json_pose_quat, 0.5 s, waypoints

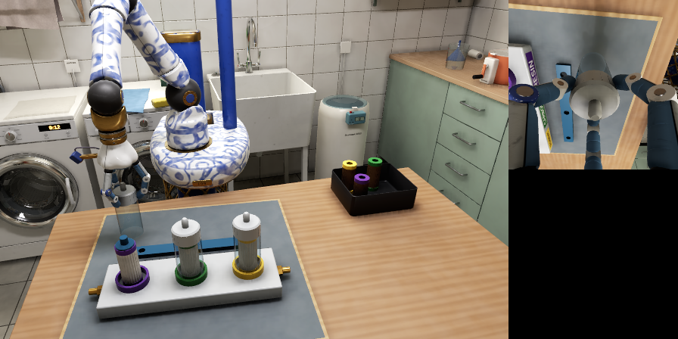R 423 -150 1004, 0 -1 -100, -90 44 -1, 51, tips 0 -33 146, 30 18 146, -29 17 146. Base. Camera 1278 70 1507, -88 11 -47, 13 99 -2
{"arm": {"position": [0.423, -0.150, 1.004], "rotation": [0.003, 0.529, -0.848, 0.006], "gripper": 0.051, "thumb": [0.000, -0.033, 0.146], "index": [0.030, 0.018, 0.146], "middle": [-0.029, 0.017, 0.146]}, "base": [0.000, 0.000, 0.000]}

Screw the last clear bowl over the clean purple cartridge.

{"arm": {"position": [0.537, -0.131, 1.160], "rotation": [0.000, 0.616, -0.788, 0.005], "gripper": 0.036, "thumb": [0.000, -0.014, 0.139], "index": [0.007, 0.003, 0.136], "middle": [-0.007, 0.004, 0.137]}}
